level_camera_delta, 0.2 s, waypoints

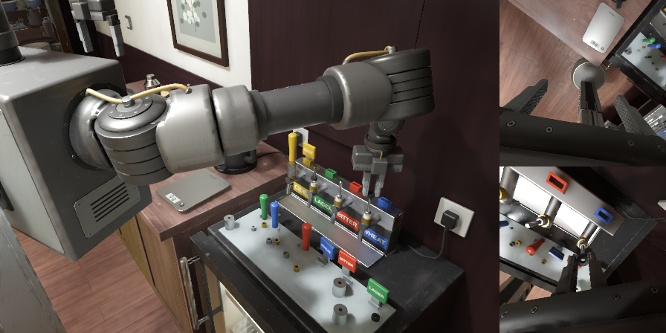R 287 541 733, 0 100 0, 99 0 -14, 18. L -386 206 933, 0 100 0, 87 0 -50, 110. Base. Camera 766, -2 53 85, 100 4 0

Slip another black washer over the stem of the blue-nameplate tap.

R500506500500500500496 L500500500
